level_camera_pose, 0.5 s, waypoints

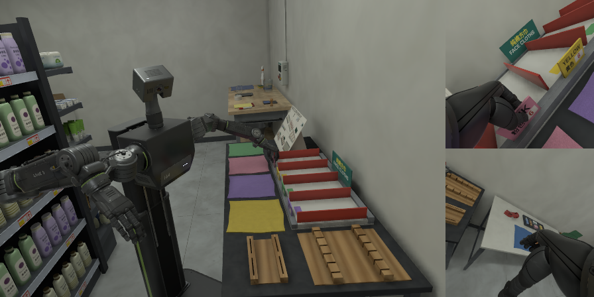R -272 405 557, 0 100 0, 85 0 -52, 81, tips 13 -10 103, 18 89 104, 3 90 105, -11 90 102, -24 88 86. L 245 729 1568, 9 99 -11, -96 11 26, 0, tips 13 -33 104, 17 -45 106, 3 -43 105, -11 -39 102, -23 -41 92. Base. Camera 782, -4 37 93, 100 10 0
R432601389500600500585500448081t500500500i500500500m500500500r500500500l500500500 L561682642509599489404511526000t500500500i500500500m500500500r500500500l500500500 B500500500

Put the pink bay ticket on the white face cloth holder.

L561683642508599490404511526006t500505499i500495500m500495500r500497500l500495500
